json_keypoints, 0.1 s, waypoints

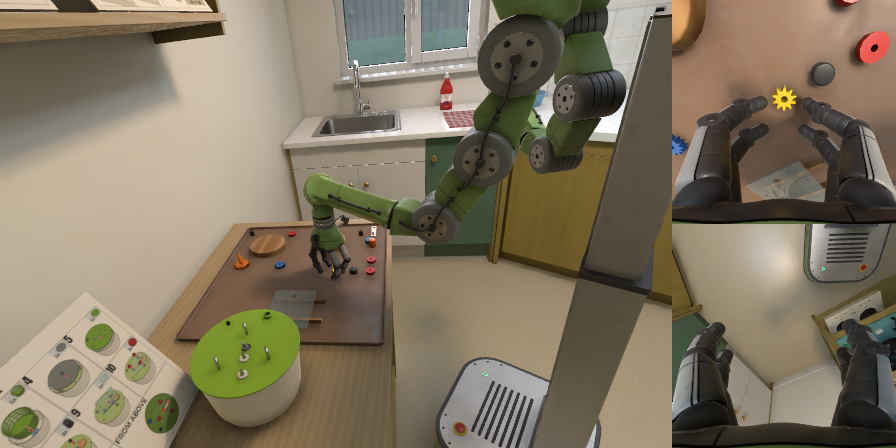R 251 -385 137, 0 0 -100, 0 100 0, 126, tips 18 -74 147, 18 74 147, -18 74 147, -18 -74 147. L 506 254 29, 0 0 -100, -99 11 0, 36, tips 18 26 146, 18 -26 147, -18 -27 147, -18 27 147. Base. Camera -73 861 647, 58 -65 -49, -79 -61 -12
{"right": {"points": [251.1, -384.6, 257.4, 251.0, -457.6, 137.4, 251.0, -311.5, 137.4], "thumb": [18.4, -73.9, 146.7], "index": [18.4, 73.7, 146.7], "middle": [-18.4, 73.7, 146.7], "ring": [-18.4, -73.7, 146.7]}, "left": {"points": [506.0, 253.2, 148.8, 478.0, 256.6, 28.8, 534.1, 250.5, 28.8], "thumb": [18.4, 26.2, 146.4], "index": [18.4, -26.2, 146.7], "middle": [-18.4, -26.6, 146.9], "ring": [-18.4, 26.5, 146.7]}, "base": [0.0, 0.0, 0.000]}

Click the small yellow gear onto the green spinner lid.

{"right": {"points": [251.2, -384.0, 257.6, 251.2, -457.0, 137.5, 251.2, -310.9, 137.6], "index": [18.4, 73.6, 146.7], "middle": [-18.4, 73.6, 146.7], "ring": [-18.4, -73.6, 146.7]}, "left": {"points": [506.1, 252.9, 146.1, 477.8, 256.6, 26.2, 533.4, 250.5, 25.9], "index": [18.4, -26.3, 146.7], "middle": [-18.4, -26.9, 146.9], "ring": [-18.4, 26.8, 146.7]}, "base": [0.1, -0.3, 0.000]}
